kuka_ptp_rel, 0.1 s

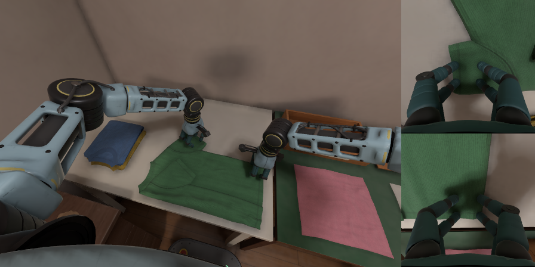R joints 92 31 -119 97 88 -61 67, 454 -122 16, 0 0 -100, 100 -3 0, 30, tips 19 -23 131, 19 23 131, -19 23 131, -19 -23 131. L joints 84 29 -109 76 90 -67 14, 530 152 16, 0 0 -100, -83 56 0, 31, tips 18 23 131, 19 -23 131, -19 -24 131, -19 23 131. Torso joints 681. Base. Head 14 52. Camera 127 19 595, 60 15 -78, 25 -97 0

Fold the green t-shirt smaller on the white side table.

R: PTP_REL {A1 0.14, A2 0.23, A3 -0.03, A4 0.52, A5 -0.15, A6 -0.04, A7 0.30}
R: GRIP(0.0)
R: SET_thumb({thumb_x 0.0, thumb_y 7.7, thumb_z -4.3})
R: SET_index({index_x 0.0, index_y -12.7, index_z -7.1})
R: SET_middle({middle_x 0.0, middle_y -11.6, middle_z -6.1})
R: SET_ring({ring_x 0.0, ring_y 11.9, ring_z -7.2})
L: PTP_REL {A1 0.10, A2 0.38, A3 -0.07, A4 0.56, A5 -0.11, A6 0.03, A7 0.19}
L: GRIP(0.0)
L: SET_thumb({thumb_x 0.0, thumb_y -7.7, thumb_z -3.2})
L: SET_index({index_x 0.0, index_y 11.4, index_z -5.1})
L: SET_middle({middle_x 0.0, middle_y 11.3, middle_z -5.1})
L: SET_ring({ring_x 0.0, ring_y -11.7, ring_z -5.2})
